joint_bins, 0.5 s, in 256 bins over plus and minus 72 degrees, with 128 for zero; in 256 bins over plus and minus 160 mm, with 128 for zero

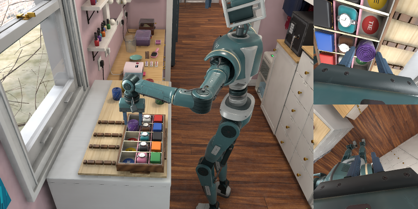R joints 169 46 -120 95 -36 116 -131, 290 -250 426, 1 0 -100, -1 -100 0, 30. L joints 84 97 -80 93 -89 93 -68, 334 577 81, 1 0 -100, 91 42 1, 57. Torso joints 489. Base. Camera -217 1388 843, 39 -73 -56, -89 -47 0

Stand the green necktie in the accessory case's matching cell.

128 128 128 128 128 128 128 71 129 126 136 148 131 137 150 157 128 128 128 128
